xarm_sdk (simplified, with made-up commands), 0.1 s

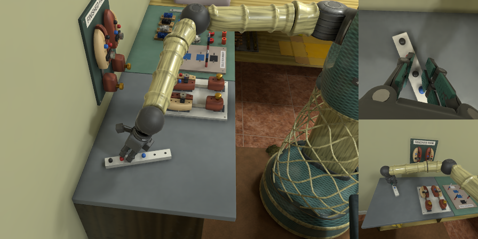R 893 -508 45, 11 -41 -90, -96 -27 0, 28. Base. Camera 1328 98 953, -53 -46 -71, -66 75 2
arm.set_servo_cartesian([893.1, -508.1, 45.2, 179.8, -25.2, -74.5])
arm.set_gripper_position(213)
base.move(0.0, 0.0, 0.0)

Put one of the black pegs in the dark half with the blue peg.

arm.set_servo_cartesian([892.7, -508.0, 45.0, 179.8, -25.2, -74.5])
base.move(0.1, 0.0, 0.0)
